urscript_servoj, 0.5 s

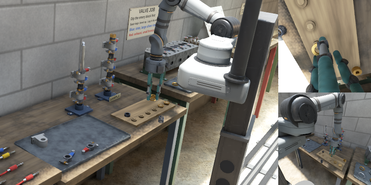R joints 92 -76 64 108 8 13 -134, 368 -234 84, -4 5 -100, 97 23 -3, 39. Torso joints 832. Base. Camera -172 1478 812, 31 -87 -37, -92 -38 12
servoj([1.5991, -1.3204, 1.1141, 1.8914, 0.1475, 0.2294, -2.3365])
rq_move(177)
set_torso([0.832])
set_base([0.000, 0.000, 0.0000])

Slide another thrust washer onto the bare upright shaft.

servoj([1.4352, -1.2850, 0.8938, 1.9142, 0.0333, 0.4251, -1.8287])
rq_move(180)
set_torso([0.834])
